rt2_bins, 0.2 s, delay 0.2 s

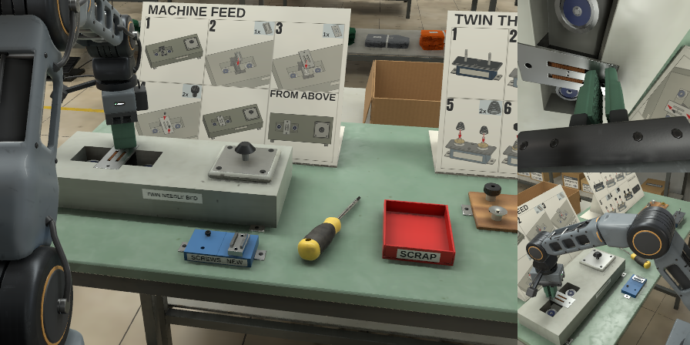R 576 70 74, -1 -1 -100, 92 39 -1, 8. Base. Camera -324 -314 516, 87 13 -48, 15 -99 -1

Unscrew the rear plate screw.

0 128 128 127 129 128 127 193 128 128 128
